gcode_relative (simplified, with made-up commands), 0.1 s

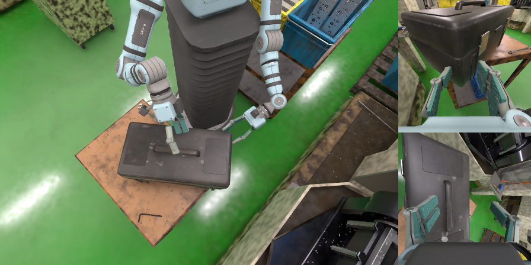R 474 -322 1050, 66 1 -75, 69 -40 60, 106. L 471 -97 856, 13 -91 -39, -99 -14 -1, 55. Camera 683 -351 1670, -32 15 -94, 39 92 1

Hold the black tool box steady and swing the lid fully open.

T1 G91 G1 X-0.4 Y-3.1 Z-6.4 A2.0 B3.1 C0.3 S90.0
T2 G91 G1 X-5.1 Y9.6 Z0.0 A2.0 B0.3 C-2.7 S76.8
